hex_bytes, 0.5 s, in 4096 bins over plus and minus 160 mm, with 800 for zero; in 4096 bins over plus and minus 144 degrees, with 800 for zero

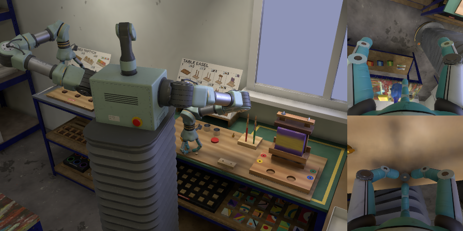R 54 1113 1522, 0 100 0, 30 0 -95, 30, tips 0 -23 133, 20 11 132, -20 12 132. L -563 690 1646, 0 100 0, 99 0 17, 142, tips 0 82 147, 71 -41 147, -71 -41 147. Base. Camera 1131, -1 50 86, 100 3 0

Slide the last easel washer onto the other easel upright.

800800800800800800E578008678007B07D98028567D2802800800800800800800000800800800800800800800800800800800800
